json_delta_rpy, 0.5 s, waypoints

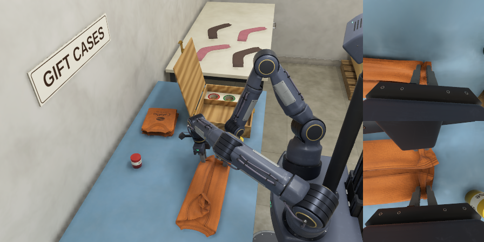R 392 -171 20, 14 -1 -99, -5 -100 0, 15. L 500 -180 17, -14 0 -99, -5 -100 1, 14. Base. Camera 280 912 1113, 22 -76 -61, -97 -25 -5

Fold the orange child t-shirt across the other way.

{"right": {"position": {"x": 0.1, "y": 7.0, "z": -2.5}, "rotation": {"roll": 0.2, "pitch": 0.2, "yaw": 0.0}, "grip": 0.05}, "left": {"position": {"x": 0.0, "y": 7.9, "z": -3.9}, "rotation": {"roll": -0.2, "pitch": -0.1, "yaw": 0.4}, "grip": 0.01}}
